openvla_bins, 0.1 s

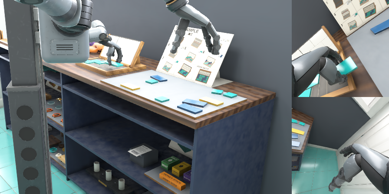R 141 -142 1023, -2 95 32, 98 -3 17, 96, tips 17 -13 122, 29 106 123, 6 107 125, -18 107 121. L -179 -198 1943, -3 95 32, -66 22 -72, 44, tips 17 -17 124, 26 -77 125, 6 -77 124, -14 -43 56. Base. Camera 528, 3 -94 -33

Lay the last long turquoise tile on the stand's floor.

128 128 128 128 128 128 255 128 128 128 128 128 128 128 128 128 128 128 128 116 128 136 128 135 131 78 128 128 128 128 128 128 128 128 128 128 128 128 128 128 128
